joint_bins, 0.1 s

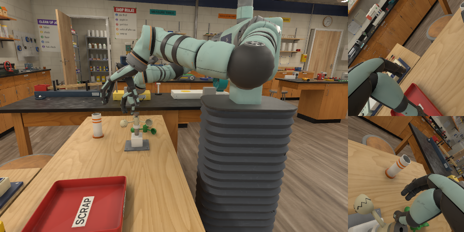R joints 66 -1 -58 64 66 -133 152, 508 55 160, 0 -1 -100, 76 -65 0, 31, tips 11 22 103, 20 66 105, 6 66 105. L joints 31 70 -22 120 79 -91 73, 471 314 268, 0 0 -100, -100 0 0, 81, tips 13 10 103, 18 -89 104, 3 -90 105. Torso joints 311. Base. Camera 312 925 402, -1 -96 -28, -100 0 2

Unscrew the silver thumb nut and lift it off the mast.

128 129 125 133 144 113 149 122 128 127 128 128 128 128 128 128 128 129 128 128 128 128 127 129 255 128 128 128 128 128 128 128 128 128 128 128 128 128
